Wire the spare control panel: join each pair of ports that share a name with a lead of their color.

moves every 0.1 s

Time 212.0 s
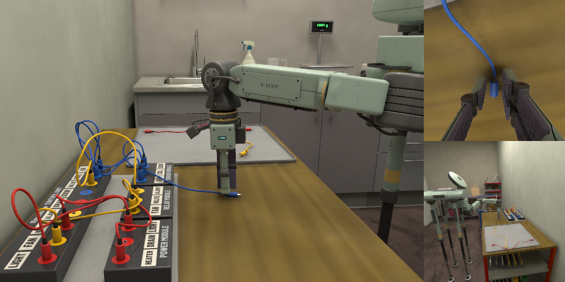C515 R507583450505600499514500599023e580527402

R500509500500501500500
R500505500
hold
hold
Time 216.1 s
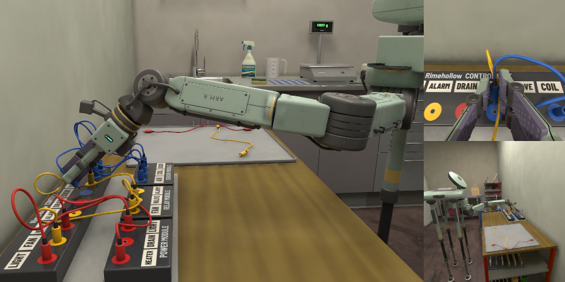C515 R427569430429570493491500600013e558537413

R508505502
R507507501
R504507500
R502505500
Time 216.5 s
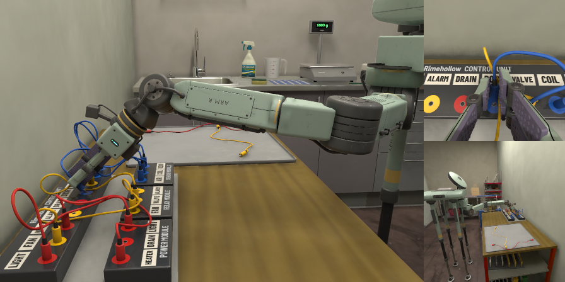C515 R429571431428570493491500600013e560538411

R502503500
R502501500
R504500500
R506499500
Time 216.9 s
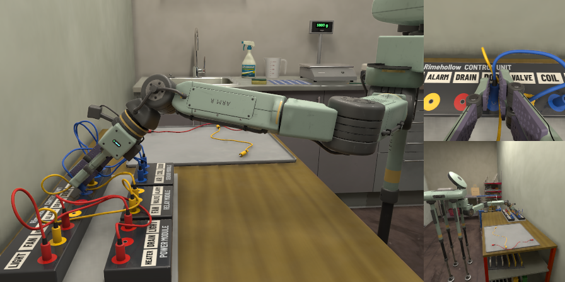C515 R430571431428569493491500600013e561538410

R508498501
R510498501
R510499501
R507500500
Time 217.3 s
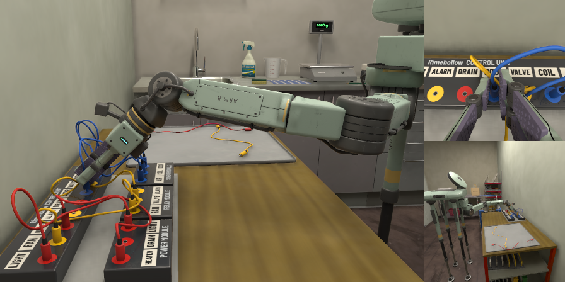C515 R434570431428569493491500600013e564538409

hold
hold
hold
R500501499500500500490
hold
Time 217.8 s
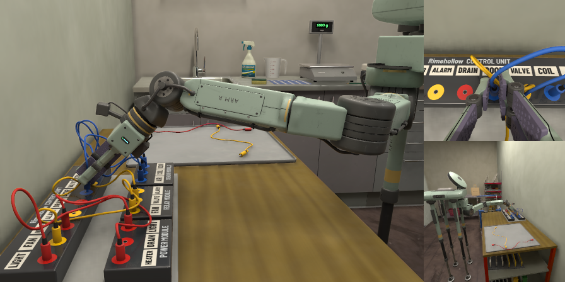C515 R434570431428569494491500600013e564537408

hold
hold
hold
hold
